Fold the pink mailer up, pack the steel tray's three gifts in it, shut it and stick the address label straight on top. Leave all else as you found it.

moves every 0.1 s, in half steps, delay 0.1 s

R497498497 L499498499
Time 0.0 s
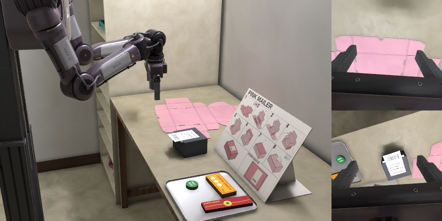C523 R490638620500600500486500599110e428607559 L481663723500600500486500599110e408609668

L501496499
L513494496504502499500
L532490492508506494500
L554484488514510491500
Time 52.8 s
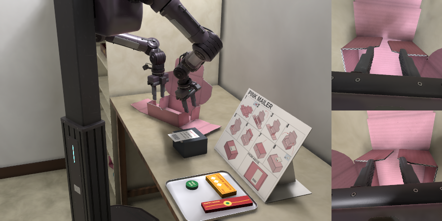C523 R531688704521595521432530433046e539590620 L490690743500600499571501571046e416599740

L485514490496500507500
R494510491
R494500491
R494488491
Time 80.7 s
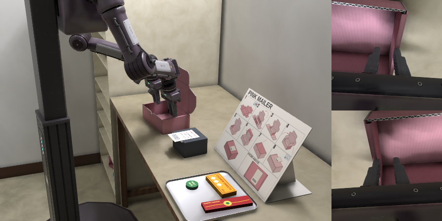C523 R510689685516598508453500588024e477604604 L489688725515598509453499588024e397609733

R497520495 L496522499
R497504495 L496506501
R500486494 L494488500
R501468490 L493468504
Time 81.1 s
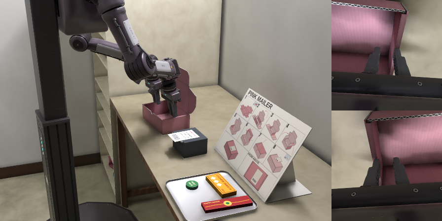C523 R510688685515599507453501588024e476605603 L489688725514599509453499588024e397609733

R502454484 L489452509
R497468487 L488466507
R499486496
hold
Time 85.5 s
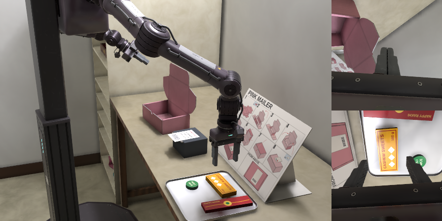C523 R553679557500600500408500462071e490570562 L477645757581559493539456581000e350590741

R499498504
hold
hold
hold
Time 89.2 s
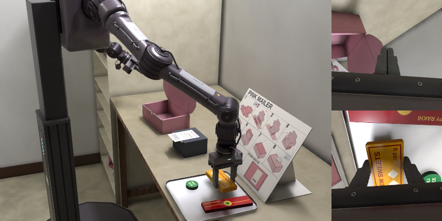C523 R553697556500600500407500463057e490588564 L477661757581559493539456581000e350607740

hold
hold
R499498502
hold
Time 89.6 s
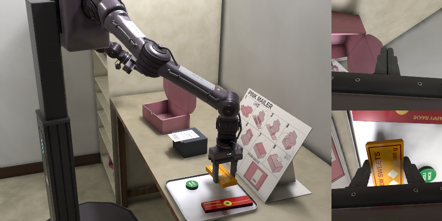C523 R553696556500600500407500464057e490587563 L477661757581559493539456581000e350607741

hold
hold
hold
hold
R498496499
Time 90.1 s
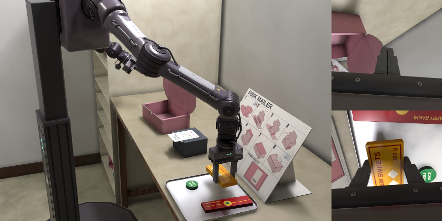C523 R553696556500600500407500464057e490587563 L477661757581559493539456581000e350607741

hold
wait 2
R488462528
R480428557
R472426573502500499500
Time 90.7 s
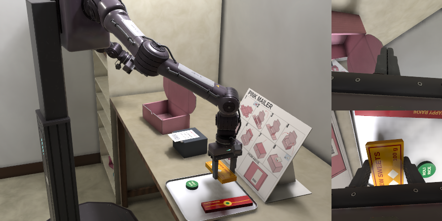C523 R551688561501600500407500464057e487582557 L478661757581559493539456581000e350607741

R467444584504500499500
R466468594507498498500
R467486599507498496500
R466494601508498494500
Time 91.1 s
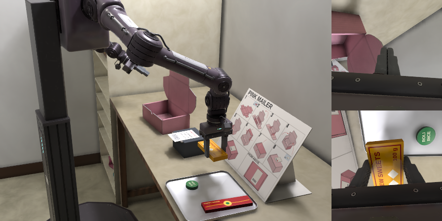C523 R545681578502600503407503463057e484576552 L477661757581559493539456581000e350607741

R466496601510496494500
R466496601510496494500
R466494601508498494500
R465494598508498494500
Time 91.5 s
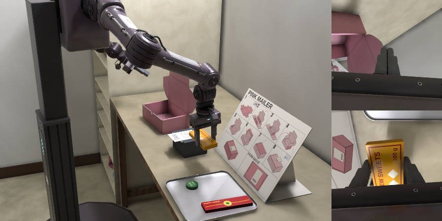C523 R539680600507599509408510461057e483577552 L477661757581559493539456581000e350607741

R466496601508496494500
R467496599508496494500
R467496599508498494500
R469496599508498494500
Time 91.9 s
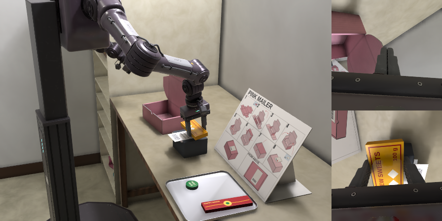C523 R531680625512598515410517460057e482586556 L477661757581559493539456581000e350607741

R467496599508496494500
R467496599510498494500
R467496599510498494500
R465496598507498496500
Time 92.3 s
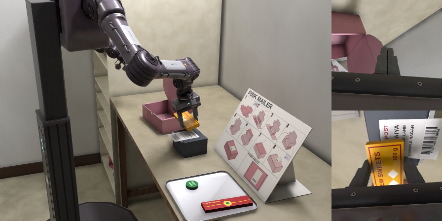C523 R525680644515597521411523460057e482595562 L477661757581559493539456581000e350607741

R461496597505498495500
R460498595505498497500
R458498594503498497500
R454498593503498497500
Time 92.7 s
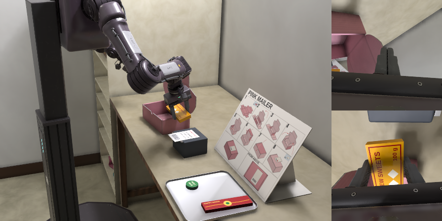C523 R516679668518595525413527459057e482608577 L477661757581559493539456581000e350607741

R454498593
R456496592502500499500
R454498593504500499500
R454502591
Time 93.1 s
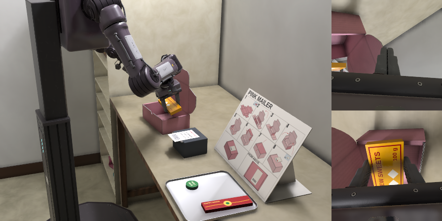C523 R506680689519595527413529459057e481616592 L477662758581559493539456581000e350607740

R458512586500498500500
R472542563485498508500
R484572537469500521500
R489586516466500526500
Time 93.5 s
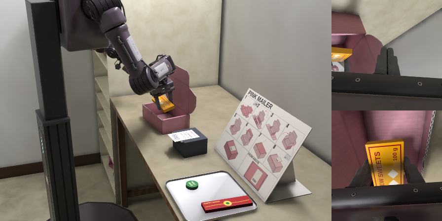C523 R500689704511598516412517456057e478620614 L477661758581559493539456581000e350607740

R493586502469500523500
R497568495480500513500
R500546494493500504515
R500524494
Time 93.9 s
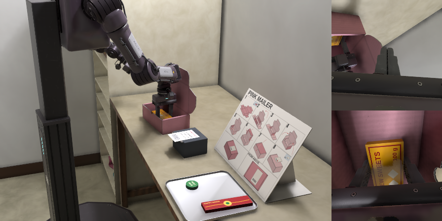C523 R499705705500600499411500454057e479618629 L477662758581559493539456581000e350607740

R499508496
R499502498
hold
hold
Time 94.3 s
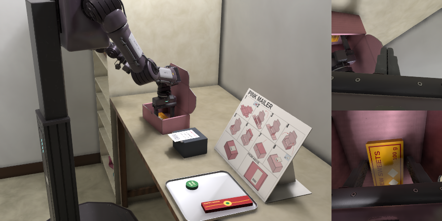C523 R499706705500600500411500455072e479618629 L477661758581559493539456581000e350607740

hold
hold
R499498496
hold
hold
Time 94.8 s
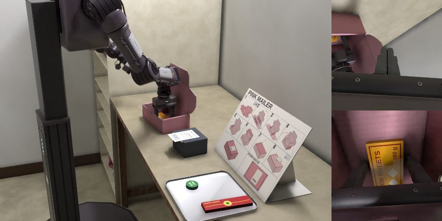C523 R499706704500600500411500455072e479618629 L477661758581559493539456581000e350607740

hold
hold
hold
R501500496
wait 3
R499452498507500498500
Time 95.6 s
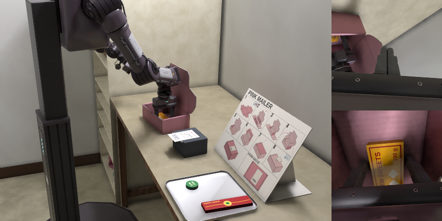C523 R499706704500600500411500455072e479618629 L477662758581559493539456581000e350607740

R499408498513500491500
R504396493523500484500
R506402485531500479486
R516424457523500484500
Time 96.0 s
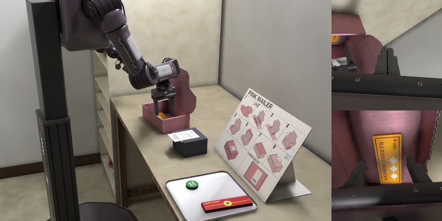C523 R499691704507599510411511455072e477620619 L477662758581559493539456581000e350607740

R528452427513500491500
R541476412
R545492404500500500500
R544500400498500501500
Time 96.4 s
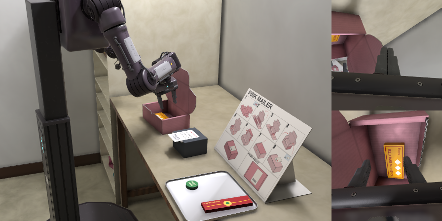C523 R506679688515596522413523457058e478618595 L477661758581559493539456581000e350607741

R542502400497500503500
R543502402
R543500402498500501500e499470437
R536502400495500503500
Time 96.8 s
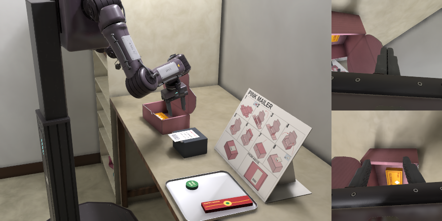C523 R516679667514597520412521457058e478612580 L477661758581559493539456581000e350607741

R528502398495500503500
R518502395495500503500
R508504394493500504500
R504504395493500504500
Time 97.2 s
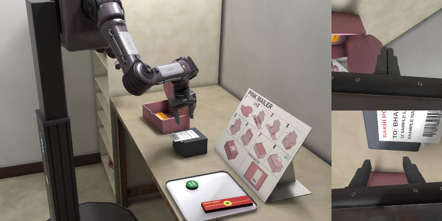C523 R522680644511598516412517456058e477602566 L477661757581559493539456581000e350607741

R502504395495500505500
R502504393493500504500
R502506393493500504500
R502504395493500504500
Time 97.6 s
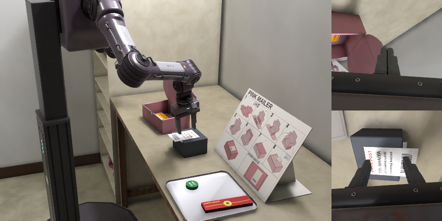C523 R523681621508599511411512455058e475589554 L477661757581559493539456581000e350607741

R502504395493500504500e495440465
R502504395493500504500e499440473
R502504393495500505500e504438478
R502504393495500505500e511436484
